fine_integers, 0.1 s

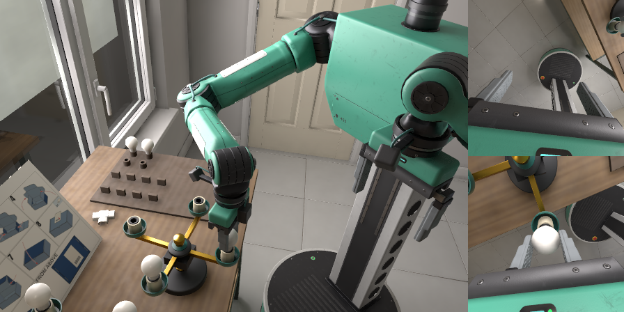R 541 1 194, 0 1 -100, -84 -54 0, 44. L 411 254 443, 0 0 -100, 0 -100 0, 110. Base. Camera 850 454 840, -45 -66 -60, -84 54 4
54111,97,19399,-27503,15026,122,4353,41103,25416,44270,31414,7,-31,11000,0,0,0

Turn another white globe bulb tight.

54063,41,19311,-27514,15029,131,5355,41104,25421,44269,31424,9,-44,11000,-15,-13,-1
